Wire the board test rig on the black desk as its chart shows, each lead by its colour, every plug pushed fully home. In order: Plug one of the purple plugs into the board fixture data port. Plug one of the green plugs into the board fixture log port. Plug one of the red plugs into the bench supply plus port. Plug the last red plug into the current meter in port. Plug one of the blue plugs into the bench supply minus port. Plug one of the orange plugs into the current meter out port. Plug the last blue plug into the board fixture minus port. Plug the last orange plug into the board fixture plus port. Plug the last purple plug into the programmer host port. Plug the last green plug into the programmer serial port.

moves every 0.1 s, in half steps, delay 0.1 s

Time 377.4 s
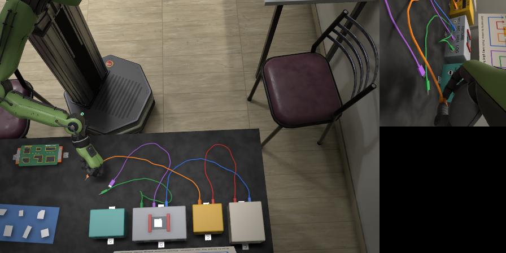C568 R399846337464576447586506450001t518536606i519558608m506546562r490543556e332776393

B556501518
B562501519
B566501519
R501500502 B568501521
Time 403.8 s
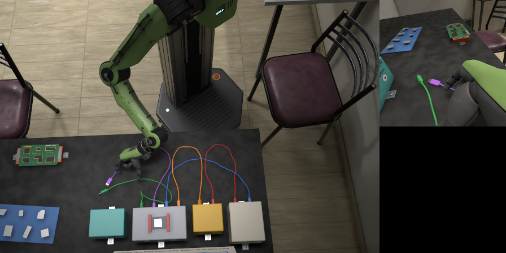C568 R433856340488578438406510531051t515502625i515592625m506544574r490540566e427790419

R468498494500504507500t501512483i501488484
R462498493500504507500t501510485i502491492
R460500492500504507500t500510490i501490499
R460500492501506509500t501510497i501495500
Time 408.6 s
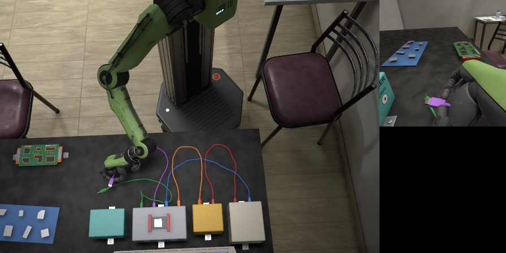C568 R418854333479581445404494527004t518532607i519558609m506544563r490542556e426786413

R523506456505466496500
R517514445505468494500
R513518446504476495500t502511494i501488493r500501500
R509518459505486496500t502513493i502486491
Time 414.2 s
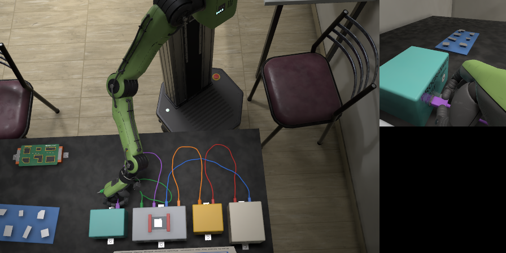C568 R424859309506585448401499488004t517533607i518559609m506546562r490544555e435789404

R507498485
hold
hold
R502498493500500500500t503516491i503484490
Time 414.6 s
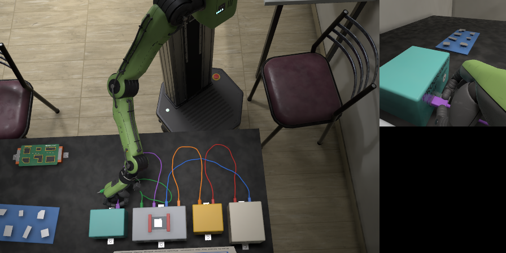C568 R424859309506585447401499488005t517533607i518559609m506546562r490544555e436789404

R498500501t501506497i501494497
Rt500499500i500501500
R498498501t499497500i499502500
R498484507498500504500t499496501i499503500
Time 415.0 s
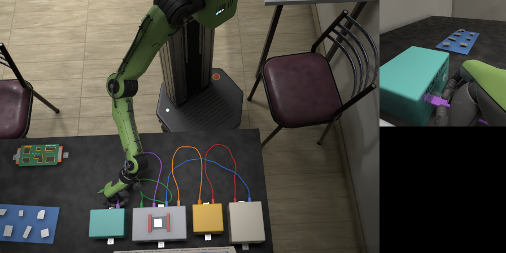C568 R424859309506585447401499488005t518532607i518559609m506546562r490544555e435789404

R496468515496502505500t499496500i499504500
R495462521496516505500t500495499i499508499m500499505r500498504
R494462522496530505500t500498499i499506499m500499506r500499505
R496468518498536504500i500503499m500500506r500499505
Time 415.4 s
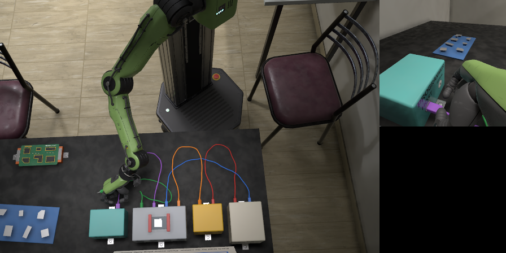C568 R423854311501584445400496492013t517527607i517565609m506545564r490543556e431786406

R495474514498538501500m500500506r500499506
R494480512498540501500m500499505
R492482513500540500500m500499504r500499504
R492482513500538500500
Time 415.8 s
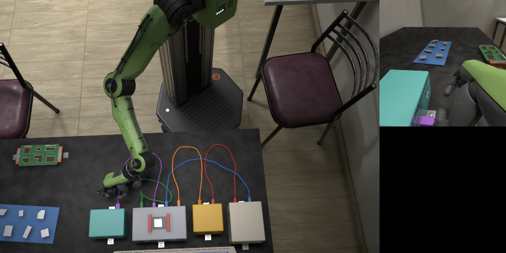C568 R421848315485583446402495519015t517526606i517568608m506544572r490541564e434787403

R491482511500538500500
R491484511500540500500
R491484511502540499500
R489484513502540499500
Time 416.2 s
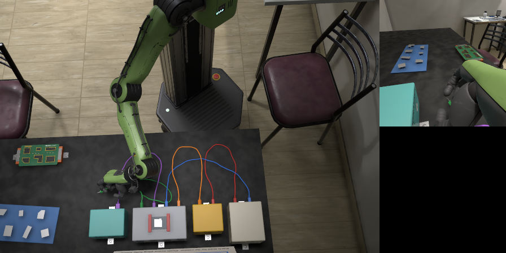C568 R419844317471583452411495546014t517526606i517568608m506544574r490541566e440788398

R488484511502538499500
R488486511502538499500
R489484513502538499500
R489484513503538498500
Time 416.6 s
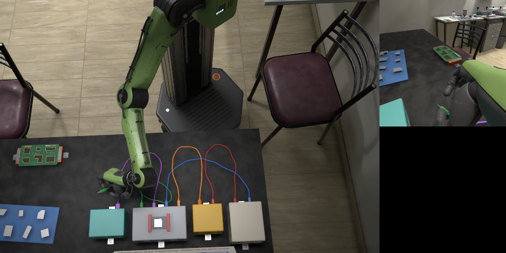C568 R416842320460584463427496569014t517526606i517568608m506544574r490541566e446787391

R488484514502540496500
R486480515502540496500
R485478516503538498500
R486476518504528499500
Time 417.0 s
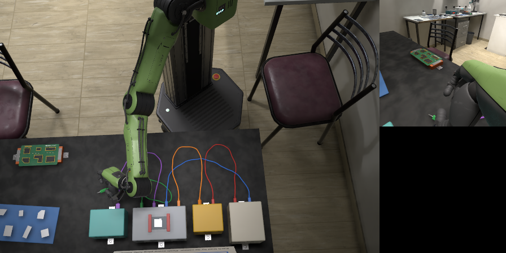C568 R413838324453585479452496588014t517526606i517568608m506544574r490541566e454780381

R487478517504520499500
R493486510503510500500
hold
hold
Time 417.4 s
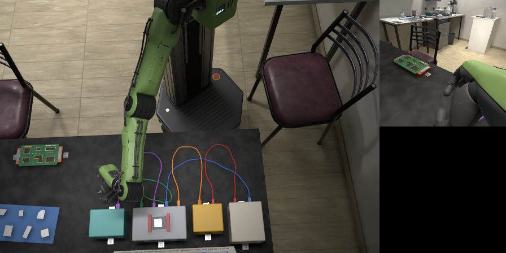C568 R411834326451586486464494593014t517526606i517568608m506544574r490541566e454777378

R500500500
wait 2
R500502500
R500514500e500516500
R501530502e500532500
R500546500e501542502
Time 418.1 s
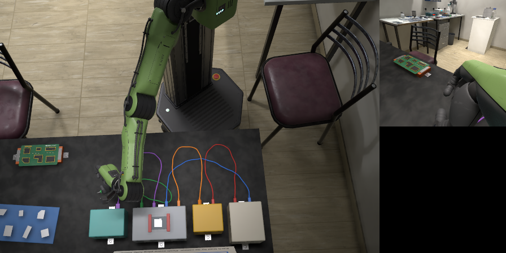C568 R411835327451586486463494593014t517526606i517568608m506544574r490541566e454778379

R502554499e503546500
R502554499e503548500
R502548499e500546500
R499546498e500546500
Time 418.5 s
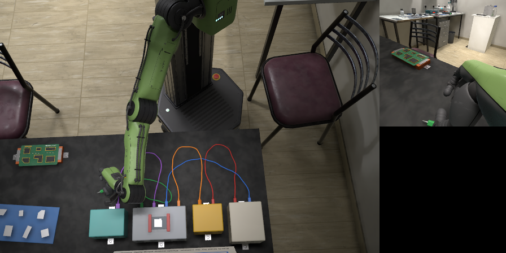C568 R411846327451586486463494593014t517526606i517568608m506544574r490541566e455788379

R499544498e500546500
R499546498e500546500
R500544500e498546501
R500534500e496544501
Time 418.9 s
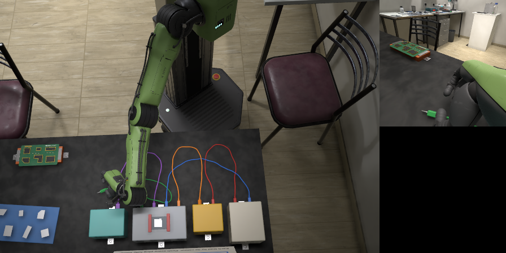C568 R411857327451586486463494593014t517526606i517568608m506544574r490541566e454800379

R500518500e496528501
hold
hold
hold
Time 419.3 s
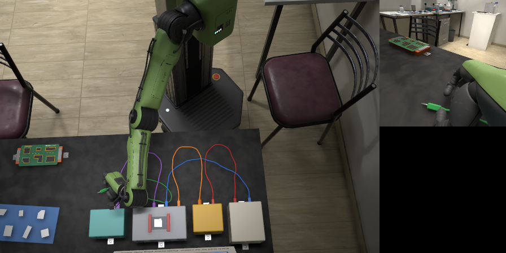C568 R411860326451586487463493593014t517526606i517568608m506544574r490541566e454804379

hold
R493510500497500500500t500502500i500498500
R486520501497498500500i500498499
R486526501496498498500t501505498i501495498m500500498r500500498
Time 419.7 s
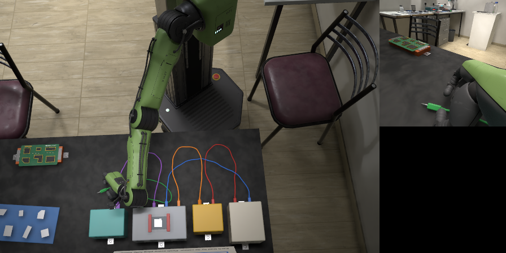C568 R410861326451586486463494593014t517527606i517567608m506544574r490541566e454803379

R493526500496498498500t500501500i500498500m500500501r500499500
R499522498496498498500t500503499i500496499m500500499r500500499
R500518500t500499501i500501501m500500501r500500501
Rm500500501r500500501
